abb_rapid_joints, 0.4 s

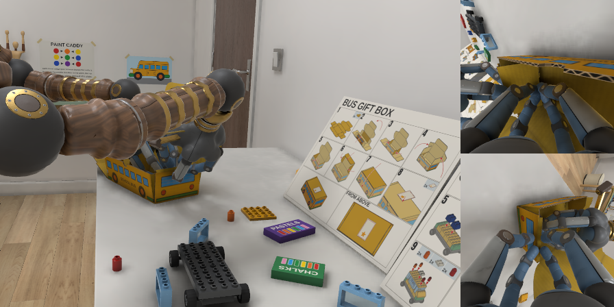R joints 66 51 -85 97 89 -77 -29, 654 -199 85, 3 69 -73, 59 57 57, 24, tips 0 -22 179, 23 0 179, 0 22 178, -12 3 173. L joints 36 49 -93 97 67 -48 12, 649 -140 36, 14 -71 -69, -69 43 -58, 0, tips 0 11 180, 5 -1 177, -7 -6 178, -13 6 180. Torso joints 322. Base. Camera 191 -1131 371, 53 82 -23, 84 -53 6
T_ROB_R: MoveAbsJ [66.5,50.5,-84.9,97.2,89.3,-77.4,-28.7], vmax, fine, tool0;
T_ROB_R: g_MoveTo 23.9;
T_ROB_R: Set_thumb [0.0,-21.7,178.8];
T_ROB_R: Set_index [23.0,0.5,178.9];
T_ROB_R: Set_middle [0.1,21.8,178.3];
T_ROB_R: Set_ring [-11.7,2.9,173.4];
T_ROB_L: MoveAbsJ [36.2,49.5,-93.3,96.7,66.6,-48.1,12.3], vmax, fine, tool0;
T_ROB_L: g_MoveTo 0.0;
T_ROB_L: Set_thumb [0.0,11.2,180.4];
T_ROB_L: Set_index [4.6,-0.5,176.6];
T_ROB_L: Set_middle [-7.2,-6.3,177.6];
T_ROB_L: Set_ring [-12.7,5.9,179.6];
Set_torso [322.0];
Set_base [0.0,0.0,0.0];

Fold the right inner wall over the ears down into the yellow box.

T_ROB_R: MoveAbsJ [66.6,47.9,-82.8,92.2,94.9,-78.6,-35.4], vmax, fine, tool0;
T_ROB_R: g_MoveTo 12.2;
T_ROB_R: Set_thumb [0.0,-16.3,175.9];
T_ROB_R: Set_index [14.8,-0.4,175.6];
T_ROB_R: Set_middle [0.1,15.4,175.0];
T_ROB_R: Set_ring [-13.6,0.4,175.2];
T_ROB_L: MoveAbsJ [36.1,49.5,-93.2,96.6,66.8,-48.1,12.1], vmax, fine, tool0;
T_ROB_L: Set_thumb [0.0,-5.7,170.5];
T_ROB_L: Set_index [-10.3,0.5,166.6];
T_ROB_L: Set_middle [-0.2,11.6,166.7];
T_ROB_L: Set_ring [8.2,-0.1,166.6];
Set_base [-0.1,0.1,0.0];
